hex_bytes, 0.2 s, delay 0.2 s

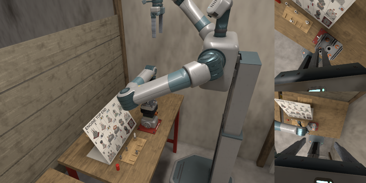R 120 272 1228, 0 100 0, 41 0 91, 128. L 57 735 1080, 0 100 0, -34 0 94, 13. Base. Camera 977, -3 50 86, 100 6 0

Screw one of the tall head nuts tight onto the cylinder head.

8008008008008008000007FF800800802819D0EFFC800800800
